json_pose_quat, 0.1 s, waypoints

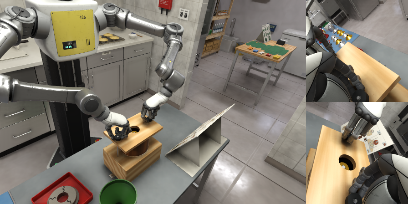R 599 -102 253, 0 0 -100, 47 88 -1, 22, tips 15 31 134, 27 68 135, 8 71 135, -11 45 61. L 600 100 252, 0 0 -100, 25 97 0, 22, tips 16 -32 134, 26 -71 135, 6 -70 135, -11 -45 61. Base. Camera 1096 -488 865, -53 64 -56, 72 68 10
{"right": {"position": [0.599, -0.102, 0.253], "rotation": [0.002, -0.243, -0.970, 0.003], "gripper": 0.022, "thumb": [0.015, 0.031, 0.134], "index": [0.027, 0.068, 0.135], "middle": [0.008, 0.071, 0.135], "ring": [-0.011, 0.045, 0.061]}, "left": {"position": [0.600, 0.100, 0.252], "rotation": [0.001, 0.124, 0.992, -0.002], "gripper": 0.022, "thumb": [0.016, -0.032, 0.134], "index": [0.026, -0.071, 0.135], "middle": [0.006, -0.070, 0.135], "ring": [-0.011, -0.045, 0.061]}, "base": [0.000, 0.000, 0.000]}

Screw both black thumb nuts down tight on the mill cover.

{"right": {"position": [0.598, -0.102, 0.253], "rotation": [-0.001, -0.361, -0.933, 0.000], "gripper": 0.008, "thumb": [0.018, 0.061, 0.122], "index": [0.023, 0.053, 0.130], "middle": [0.006, 0.054, 0.128], "ring": [-0.011, 0.046, 0.060]}, "left": {"position": [0.600, 0.099, 0.252], "rotation": [0.001, 0.246, 0.969, -0.001], "gripper": 0.008, "thumb": [0.018, -0.064, 0.120], "index": [0.023, -0.053, 0.129], "middle": [0.006, -0.054, 0.128], "ring": [-0.011, -0.046, 0.060]}}
